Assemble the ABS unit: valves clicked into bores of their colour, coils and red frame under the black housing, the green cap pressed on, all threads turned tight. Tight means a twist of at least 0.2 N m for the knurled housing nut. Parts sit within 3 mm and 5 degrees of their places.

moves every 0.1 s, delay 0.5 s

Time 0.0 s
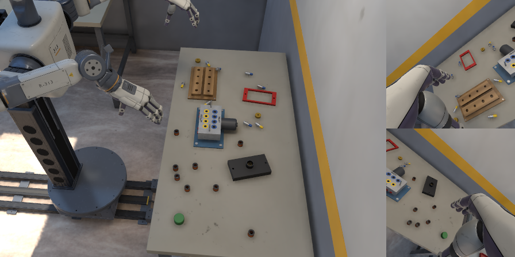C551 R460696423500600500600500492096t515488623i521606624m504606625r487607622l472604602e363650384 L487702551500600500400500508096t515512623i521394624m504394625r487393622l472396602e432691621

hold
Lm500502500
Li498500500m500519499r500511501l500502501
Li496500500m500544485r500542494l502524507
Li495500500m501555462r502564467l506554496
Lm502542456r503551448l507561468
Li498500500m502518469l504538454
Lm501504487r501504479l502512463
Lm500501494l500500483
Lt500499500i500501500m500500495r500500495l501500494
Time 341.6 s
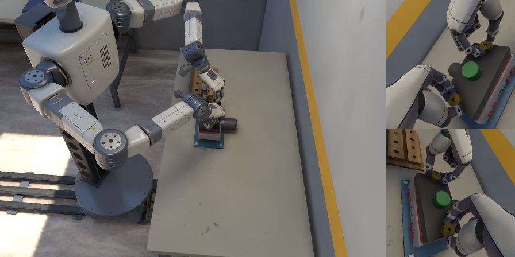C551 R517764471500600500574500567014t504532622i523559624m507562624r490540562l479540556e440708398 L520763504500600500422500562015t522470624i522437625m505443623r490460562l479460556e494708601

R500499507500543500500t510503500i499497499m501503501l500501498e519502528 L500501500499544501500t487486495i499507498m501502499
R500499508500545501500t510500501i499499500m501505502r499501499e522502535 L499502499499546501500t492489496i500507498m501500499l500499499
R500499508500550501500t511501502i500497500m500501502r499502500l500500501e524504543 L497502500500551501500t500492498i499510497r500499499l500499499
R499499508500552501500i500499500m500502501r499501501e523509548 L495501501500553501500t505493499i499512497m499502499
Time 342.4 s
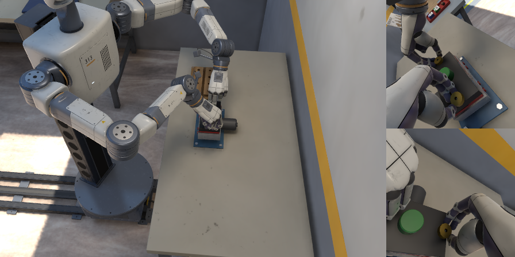C551 R517764468500600501591500458011t503534622i523560625m506559624r490541557l478541551e447708408 L521763502501600500525500597010t508465622i523437625m506444623r490458556l478459551e495704600

Rt523498502 Lt506492498i499509497m501497502
Rt525498502 Lt505496499i499508498m501495503
Rt527499501i500499500 Lt505498500i499506498
Rt528501500 Lt505499501i499506499m500496502r500500501l501500501
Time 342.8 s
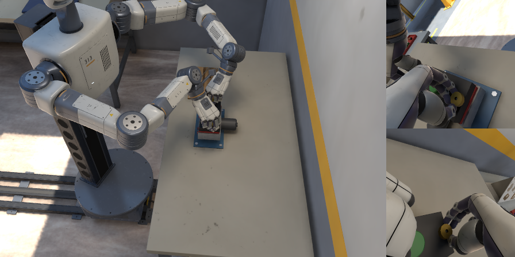C551 R517763469501600500566499425012t502534622i524561625m506561625r490540565l479539559e453711419 L521763502501600499563500578007t509464622i524437626m506448622r490457556l478458551e500708591

Rt526505498 Lt505500501i499504499r500501502l501501502
Rt501503499i500501499m500501500 Lm500499500
R499500501500496501500t489494501i500507500m500506500 L498502504501495501500t502500500i500503499m500501500
R499500501500488501500t484493501i500507500m500507500 L498502504501488501500t499500500i500501500r500499498l500499499
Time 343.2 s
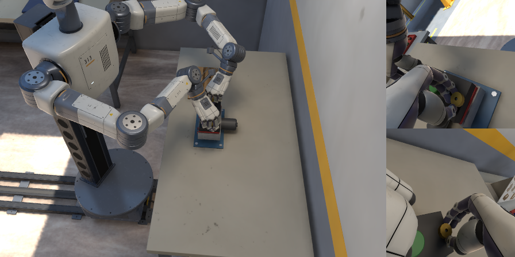C551 R516763469501600499566499425016t506531624i524562626m506562625r490540566l479539560e453711420 L521763502501600500563500578010t509466622i524437626m506445624r490457556l478458551e501708590

R499500501500474501500t488495500 L498502504501474500500t499502500i500498500m500498500l500500499
R499500501500459500500m500501500 L499502504501459500500t501504500i500496500m500496500l500499499
R499500500500452500500e480492461 L499502504500451500500t504507500i500494499m500490499r500501502l500501501
R499500499500452500500 L499502502500452500500t506507501m500490500r500503503
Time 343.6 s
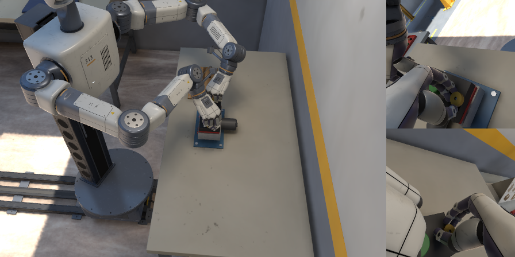C551 R518763470501600500567499425016t530532624i524562625m506563625r490540566l479539560e453710421 L521763502500600499563500578013t510467623i524435626m506442625r490458558l479459552e501707590

R500500499500456500500 L500502501500456500500t505504501m500491500r500502506l501502505
R501501499501458500500 L500501501500458500500m500498501r500501504l500501503
R500501499501459500500e488488481 L500501501500458500500r500500503e495505505
R500500499500458500500 L499501501500458500500m500502500r500500502l500500502e498515499
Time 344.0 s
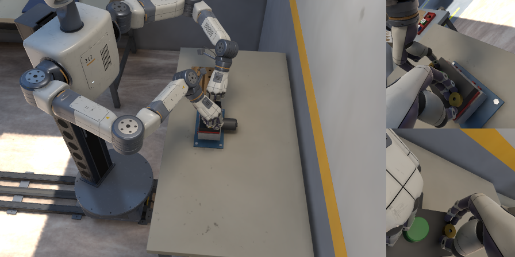C551 R517763471500600500591500458028t516526624i524568626m506569625r490540566l479539560e450710413 L520763503500600500526499597019t509470623i524433626m506439625r490457556l478458551e497707597

R500500499500458500500 L500501501500458500500t501500500m500502500r500500502e501521495
R501500499501459500500 L501501501500459500500i499500500r500500502
R501500499501460500500 L501501500500459500500i499501500r500500502l500500502
R501500499501459500500 L500501500500458500500r500500502
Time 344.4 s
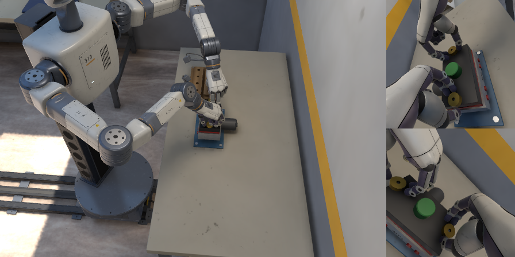C551 R517763471500600500598500517028t515525624i524568626m506568625r490540566l479539560e443708401 L520763504500600501467499594030t514475624i524430625m506430625r490460562l478460555e492704605

R501500500500457501500e509525518 L499501500500457500500
R500500500500457500500 L499501500501457500500l501501501
R500501501501470500500 L499501499501470500500t503498500
R500500500501486500500 Lt505492499i500503500m500503499r500500499l501500499
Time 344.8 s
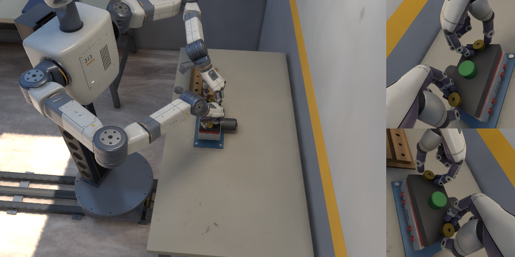C551 R517763471500600499574500567028t516525624i524568626m506568625r490540566l479539560e440704398 L520763504500600500422500562029t515475624i523429625m506432625r490460564l478460557e492710603

R500500499t499501500 L499500498t507486497i500505499m500506498r500500497l501500497
Li500506499
Lt507492499i500503500m500502500r500500497l501500497
Rt499502500 Lt506506502i501497501m500494502r500500502l500500502
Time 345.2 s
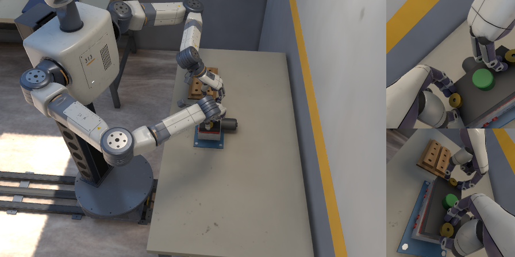C551 R517763471500600500526500597028t516525624i524568626m506568625r490540566l479539560e443712403 L520763505500600499400500510028t509474624i523430625m506433625r490460566l479461559e497716593

Lt507508502m500494502r500500502
R500501498 Lt508507502
Lt507504501r500500502l500500502
hold
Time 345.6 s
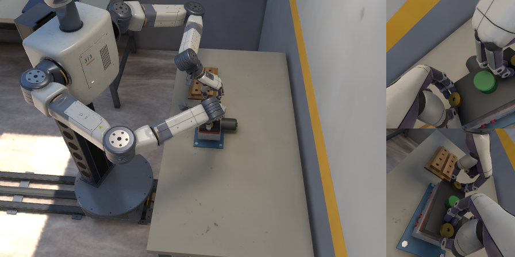C551 R517763471500600501520499598029t515525624i524568626m506568625r490540566l479539560e445713406 L519763505501600500400501504017t510469623i523435624m506438623r490460563l479461557e499717589

hold
R501500501500508500500t501505500i500494500m500495500 L500501500500507500500t498494500i500505500m500505500
R500500500500517500500 L500501500500517500500t497493499e494491515
R500500500500529500500t501501500i500494500m500495500 L500502501500529500500t497493499i500505500m500505500
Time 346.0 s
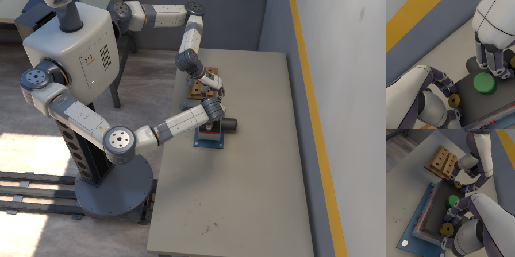C551 R517763470500600500520500598028t515526625i524568626m506568625r490540566l479539560e445713406 L520763504500600500400500504029t516476625i524432625m506432625r491460565l479461559e499717589

R500500501500537500500t501508498i499496499m500498499 L501502502500537500500t498494498i499501499m500501499
R500500501500541500500t502521493i498490496m500491496r500500497l500500498e490490484 L502502502500542500500t500480494i498507498m500507497r499499498l500499498
R501500501500542500500t503526491i498489496m500489495 L503501501500543500500t500467487i497515495m499514493r500500497l500500497e486483526
R502500500500542500500i498489496r500500497l501500497e498494496 L503501501500542500500t500461481i497520492m499518491l501500497
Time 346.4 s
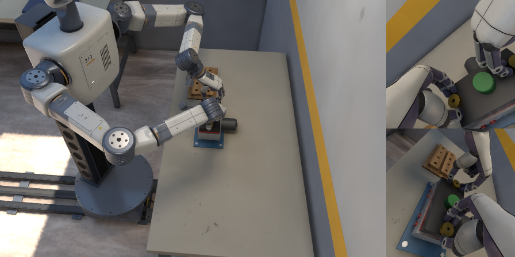C551 R517763470500600500527500596024t515527625i524565626m506566625r490540566l479539560e444713405 L520763504500600500401500510026t518475625i524434625m506435625r491460566l479461560e499717589

R502500500500542500500t508526491i498488496m499488495r500500497 L503501501500542500500t497463482i498520492m499516492r500500497l501500497
R502500501500543500500t511528490i498487496m499487495l501501498 L502501500500543500500t492467485i499519493m500512494r500500497
R502499501500544499500t514529489i498487496m498486494r500500497l500500498 L502501500500544500500t489470487i500517495m500509496r500500497l500500498
R502499500500545499500t517528489i497490496r500500497l500500498 L502501499500545500500t487472488i499516495m501506497r500500497l500500498
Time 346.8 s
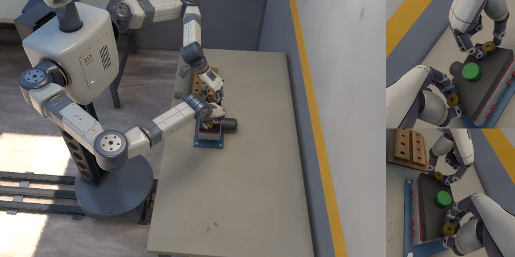C551 R516763470500600500570500572018t512530624i524563625m506564625r490540564l479539559e440710398 L519763504500600500418500557018t521470624i523436625m506438625r490460565l479461559e494712600

R502499500500546500500t520523492i497492497m499491496l500500498e518504527 L501501498499545500500t485476490i498514496m501504498l500500498
R502499500500548500500t521516496i497494498m500495498r500501497l500501498 L500501498500548500500t482482493i499512497m501500500r500499497l500499498
R501499504500552500500t512509499i499496499m501500500l500501498 L499501498500552500500t482485494i499510497m501498500l500499498
R502499506500554500500t511506499i499497499m501503501r500501498l500501498e524507548 L498501498500556500500t482487496i500510498m501496501e522508461
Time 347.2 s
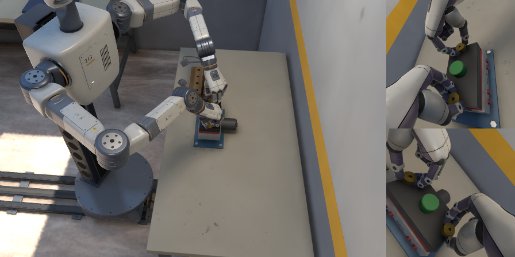C551 R517763471500600500597500523015t504531623i524559625m507563625r490540561l479540556e441709399 L520763504500600501462499592013t526467623i523436625m505443623r490460561l479461555e491708605

R502499508500539500500t511506500i500496499m501502502r500501499e518503539 L497501498500541501500t485488496i500509498m502494501r499499499l500499499
Rt513505501i500498500r500502499l500501499 L496501500501520501500t498492498i499512497l500499499
R501498506500504501500t514503501m500501501r500501501l500500501 Lt508490498i499509498m500503499r499499499
Rr500500502 Lr500499499l500499499
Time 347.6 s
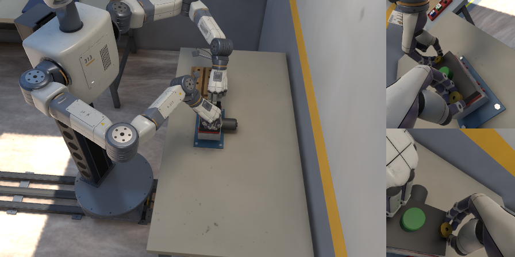C551 R517764468501600500592499460009t504535622i524561625m505556622r490541558l479540553e446711407 L521763504501600500523499597013t527467623i523434626m505445623r491460558l479460553e494708601

R502499506r500499503l501499503 Lt508492498
Rt512501502i500499500l501500502 Lt508494499i500506498m500501500r500499500l500500501
R502498506t511496502i500505500m500506501r499500503l500500502 Lt507503501i500500499m500493502r500501502l501501503
R502495506t510489502i500511500m500512501r499500504l500500503 L498497506t507514502i500493499m500485502r500501506l501503507
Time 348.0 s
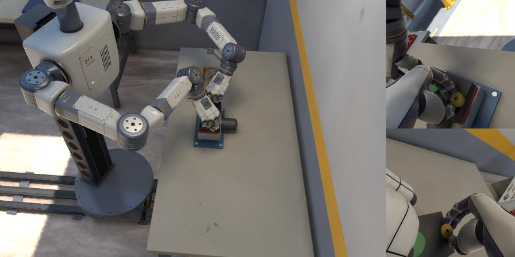C551 R517764469501600500566499425009t502535622i524559625m506559624r490542556l478541551e452713420 L521763501501600499563500578009t507463622i523437625m507440624r490459557l478459551e500710590

R502489506t510487501i500513500m500513501r500500504l500498505 L498491506t507517502i500490500m500483502l500502504
R499484501t512490501i500510500r500500503 L498483505500497500500t508517502i500490500r500501503
R494484490t507494500r500500502 L499478501499491498500t502509500i500495500r500500502l500500502
R488483477t504498500 L499479501500486496500t500503500r500500502
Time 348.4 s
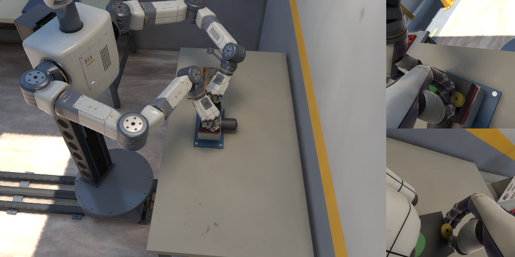C551 R517763469500600500566500425011t502534623i524560625m506560624r490542560l479541554e452713420 L521763501501600499563500578007t508462622i523437626m506444623r490458556l478458551e500710590

R483480466t501500500r500499501e486488467 L499483505500482495500t499499500r500500502
R482479463e482477461 L499488512499480494500r500500502l501500502
R483482467r500499501e482476465 L500494520498480494500r500500502
R487486477e486484476 L500498524498480495500r500500502
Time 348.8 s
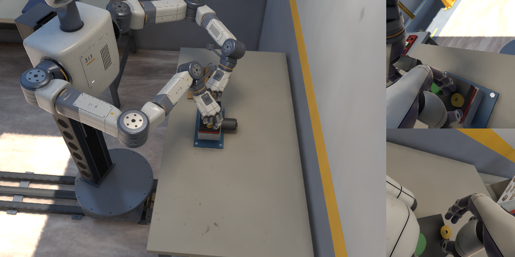C551 R517759470500600500566500425038t513521624i524573625m506573626r490542564l478539559e453711420 L520759504501600499561500579038t516480624i523426625m506427625r490459562l478461556e500709591

R493494489 L501501524499480495500
R499498496 L501501524499480495500
L501500523499481494500
L501500524499480494500
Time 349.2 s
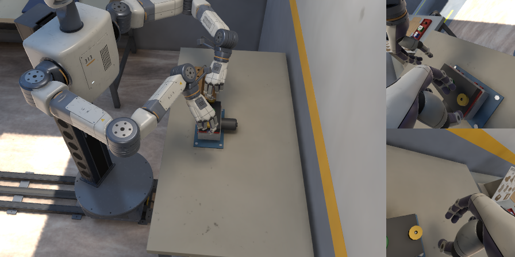C551 R511751457500600500566500425039t516520624i524574625m506574626r490541565l478539559e448706409 L520752506508600500539497592039t515480624i523426625m506426625r490459564l479461559e496706599

L501500524499480494500
L500500524499480495500
L500500523499480495500
L501500518499484495500
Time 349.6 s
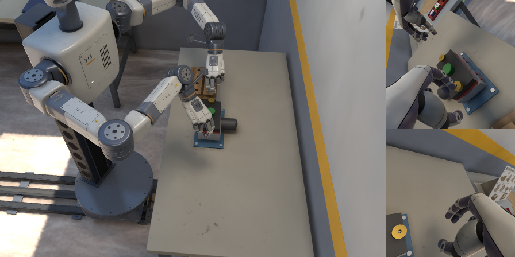C551 R508749452500600500566500425039t515520624i524574625m506574626r490540566l478539559e444702403 L521752516515599501512497599039t515480624i523426625m506426625r490459566l479461560e486702611

L501500510499491497500
hold
L500500500
hold
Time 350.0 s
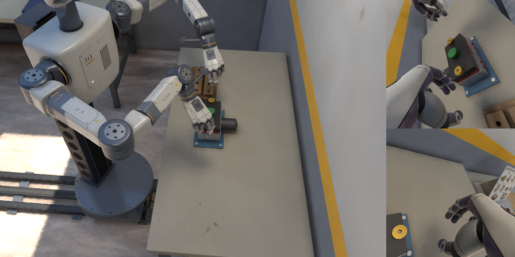C551 R508749452500600500566500425039t515520624i524574625m506574626r490540566l478539559e444702403 L521752526522597505484498599039t515480624i523426625m506426625r490459566l479461560e476699620

hold
hold
R499499501
hold
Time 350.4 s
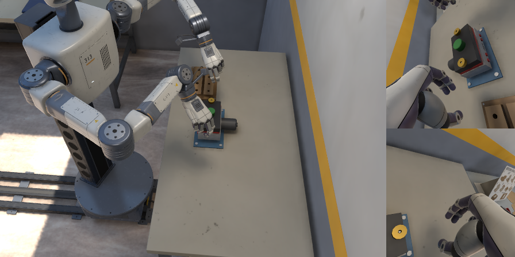C551 R508749452500600500566500425039t515520624i524574625m506574626r490540566l478539559e444702403 L521752529525597507473500596039t515480624i523426625m506426625r490459566l479461560e471698624

L499500500
hold
hold
hold
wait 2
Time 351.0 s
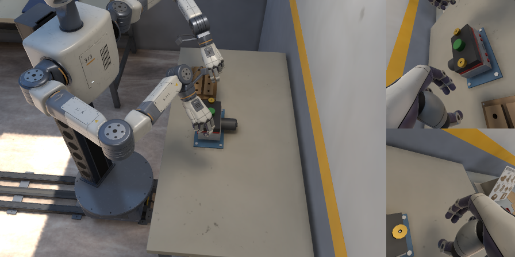C551 R508748453500600500566500425039t515520624i524574625m506574626r490540566l478539559e444702403 L521752529525597507473500596039t515480624i523426625m506426625r490459566l479461560e471698624

hold
hold
hold
hold
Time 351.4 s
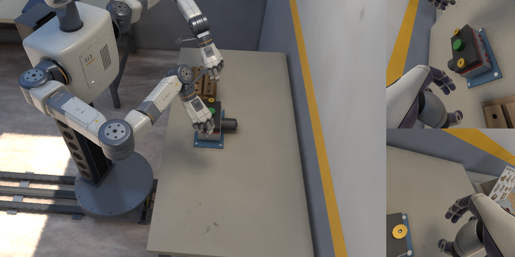C551 R508748453500600500566500425039t515520624i524574625m506574626r490540566l478539559e444702403 L521752529525597507473500596039t515480624i523426625m506426625r490459566l479461560e471698624

hold
hold
hold
hold
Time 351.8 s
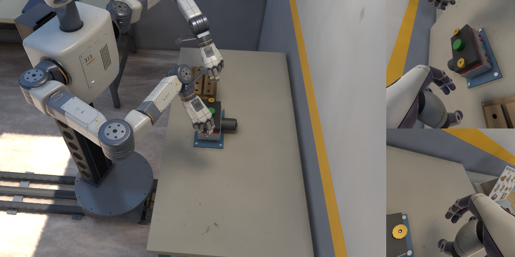C551 R508748453500600500566500425039t515520624i524574625m506574626r490540566l478539559e444702403 L521752529525597507473500596039t515480624i523426625m506426625r490459566l479461560e471698624

hold
hold
hold
hold
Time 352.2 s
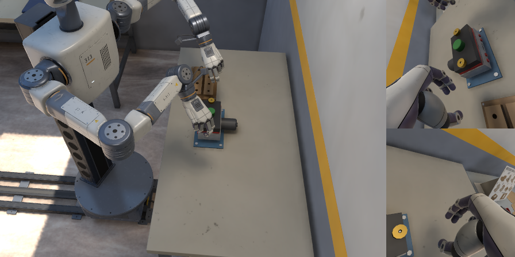C551 R508748453500600500566500425039t515520624i524574625m506574626r490540566l478539559e444702403 L521752529525597507473500596039t515480624i523426625m506426625r490459566l479461560e471698624

done
